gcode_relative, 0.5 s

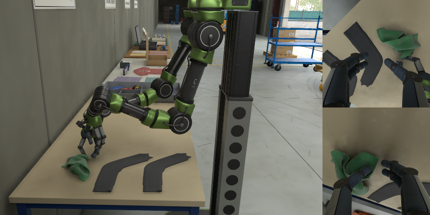R 612 132 850, 0 30 -95, -83 -54 -17, 23, tips 0 -21 145, 12 19 146, -12 20 147. L 547 270 984, -1 0 -100, 76 -64 0, 36, tips 0 27 145, 12 -26 147, -12 -26 146. Base. Camera 245 1438 1556, 1 -95 -32, -100 -1 2

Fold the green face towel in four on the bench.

T1 G91 G1 X0.2 Y1.7 Z-2.1 A0.0 B0.0 C0.0 S15.1
T1 M100 (thumb) 0.0 4.1 -0.3
T1 M100 (index) 0.0 -4.7 -0.3
T1 M100 (middle) 0.0 -5.2 -0.5
T2 G91 G1 X0.0 Y0.0 Z0.0 A0.0 B0.0 C0.0 S36.3
